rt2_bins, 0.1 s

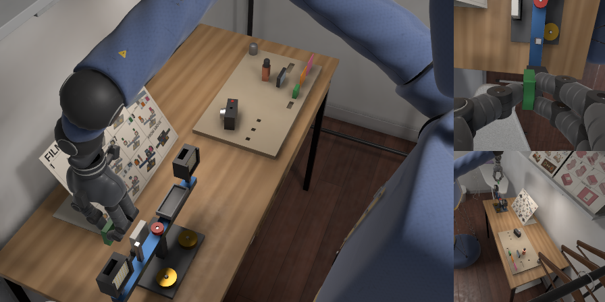R 561 305 328, 0 -1 -100, -95 -30 0, 8, tips 0 -17 176, 15 14 178, -15 14 178. Base. Camera 21 590 1156, 43 -52 -73, -77 -64 0

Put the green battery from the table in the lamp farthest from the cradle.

0 123 138 119 128 128 128 255 128 128 128 128 128 128 128 128 128 128 128 128
